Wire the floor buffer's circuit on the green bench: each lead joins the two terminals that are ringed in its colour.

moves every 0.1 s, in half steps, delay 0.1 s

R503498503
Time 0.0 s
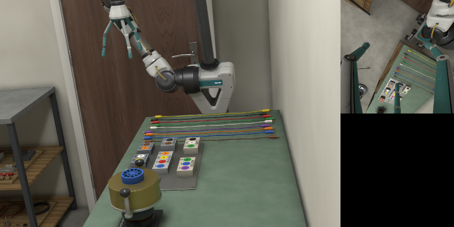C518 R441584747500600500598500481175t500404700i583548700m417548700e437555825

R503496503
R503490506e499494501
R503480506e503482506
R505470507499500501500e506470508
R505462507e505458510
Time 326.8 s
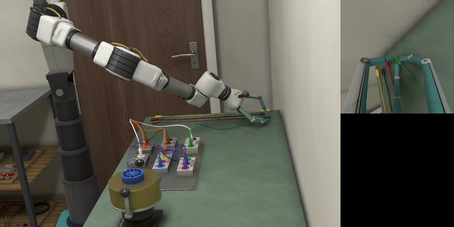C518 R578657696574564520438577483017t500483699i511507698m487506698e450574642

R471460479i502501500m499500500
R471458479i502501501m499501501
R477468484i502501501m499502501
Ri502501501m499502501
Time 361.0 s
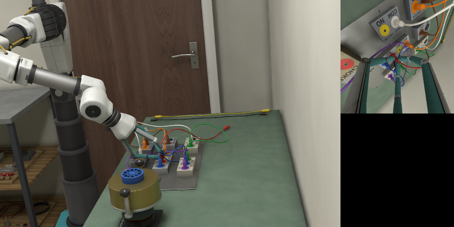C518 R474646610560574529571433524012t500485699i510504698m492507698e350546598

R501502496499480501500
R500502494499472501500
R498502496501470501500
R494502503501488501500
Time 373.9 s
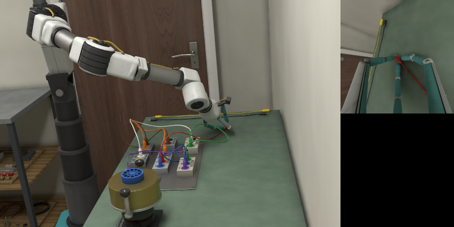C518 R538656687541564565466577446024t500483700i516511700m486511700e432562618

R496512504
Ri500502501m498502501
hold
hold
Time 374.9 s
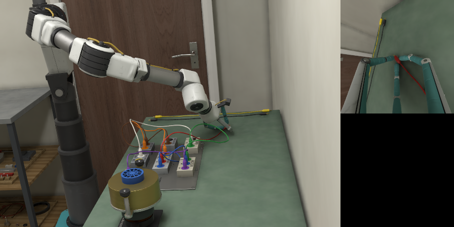C518 R538658687541564565466577446013t500484699i510504699m489504699e432563618

Ri491501497m509501497
Ri492503498m509503498
hold
Rm508501498
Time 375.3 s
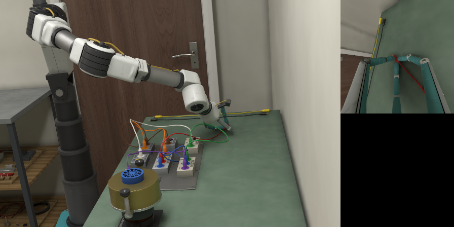C518 R538658687541564565466577446011t500484699i510503698m491503698e432563618

hold
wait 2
R496490502
R496482502
R497472503
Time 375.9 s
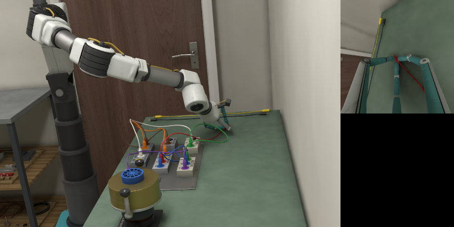C518 R538658687541564565466577446011t500484699i510504698m490504698e432563618

R499464504
R500466503
R499470501
hold
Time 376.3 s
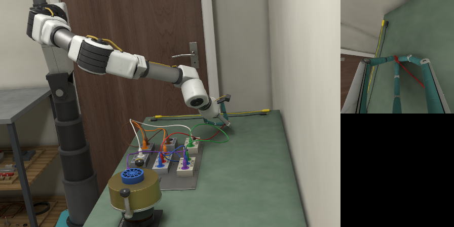C518 R538653687541564565466577446012t500484699i509505698m490504698e432560617

hold
hold
R497496503
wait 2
R494472500500498500500
R493446496500492500500e497478492
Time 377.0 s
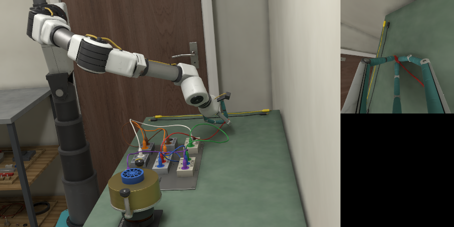C518 R538652687541564565466577446012t500484699i509505698m490504698e431559616

R491410489500476500500
R489388485500460500500
R486378476500444500500
R479380470500436500500
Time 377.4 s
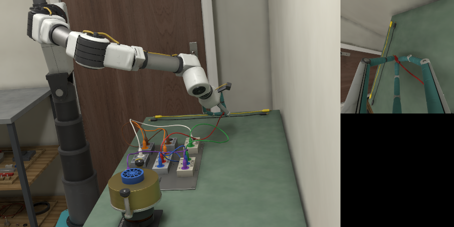C518 R536640686533564569472577442012t500484699i509505698m490504698e431555615

R467394459496430502500
R457410449493426502500
R445436441485424502500e563472553
R441456437480424501500e560470556
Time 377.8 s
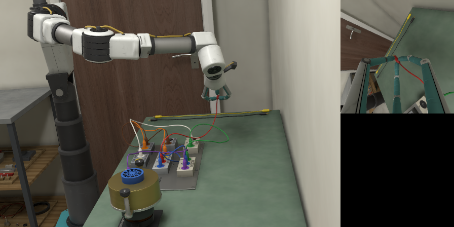C518 R530622679506566575496575434012t500484699i509505698m490504698e437552619

R437474436473424497500e551470547
R435484438470424494500
R435492440468424490500
R435494440468424487500
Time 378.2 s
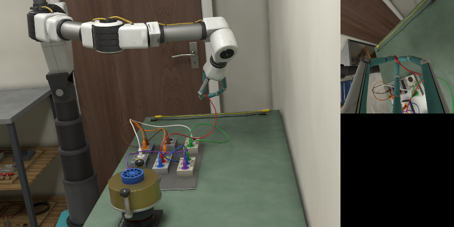C518 R519618668477575562528566430012t500484699i509505698m490504698e444546625

R434494442470426483500
R434492442471426479500
R433492443472426474500e451478452
R431494445476426470500e432476440
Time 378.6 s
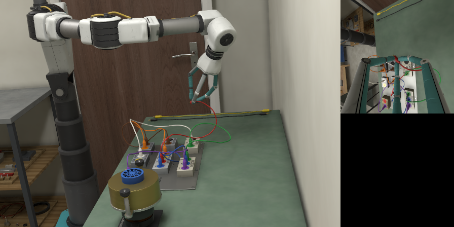C518 R508618655463587534562550440012t500484699i509505698m490504698e442543623

R428494445479426467500
R427496444483428465500
R424494441486428462500
R424496438490430461500
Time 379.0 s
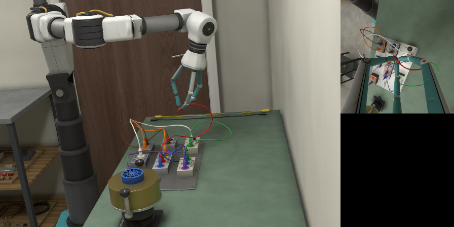C518 R497618643472596508590529468012t500484699i509505698m490504698e428539612

R422496437494430459500
R419496434498432458500
R418496430502432456500
R415498427507434454500
